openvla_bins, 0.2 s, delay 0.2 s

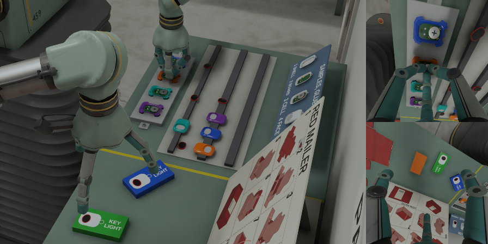R -132 85 994, -2 75 67, 36 -62 70, 142, tips 0 -82 147, 71 41 147, -71 41 147. L -32 -133 1544, -2 75 66, 93 -23 29, 5, tips 0 10 147, 9 -5 146, -9 -5 147. Camera 946, 2 -75 -66

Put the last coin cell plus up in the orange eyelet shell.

128 128 128 128 128 128 255 128 128 128 128 128 128 128 128 128 128 128 128 128 128 128 24 128 128 128 128 128 128 128 128 128
